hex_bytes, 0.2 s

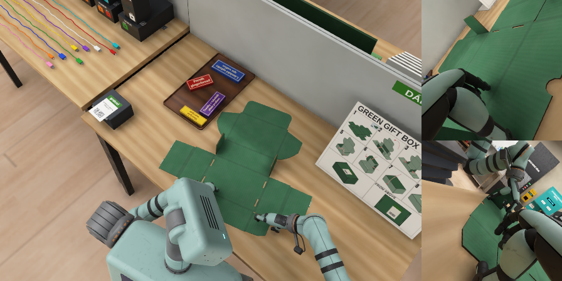R 177 1343 472, -31 94 15, -85 -34 41, 31, tips 13 10 91, 13 70 91, 5 37 62. L -22 1345 576, 1 100 0, -74 1 -67, 60, tips 12 11 103, 13 -87 105, 5 -37 62. Base. Camera 1356, -1 85 52, 100 1 0

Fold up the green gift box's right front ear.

8177D48578008008009C680080080080080080080080080080580380B80080080046C800800800800800800800800800800800800
